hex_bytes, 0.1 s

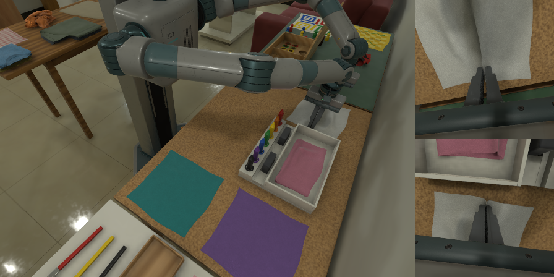R 440 697 680, 0 100 0, -80 0 60, 2. L 551 695 826, 0 100 0, -80 0 60, 6. Base. Camera 711, 0 76 66, 100 0 0

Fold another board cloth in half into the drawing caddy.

800800800800800800FFF8008008007FD8047E5F99800800800
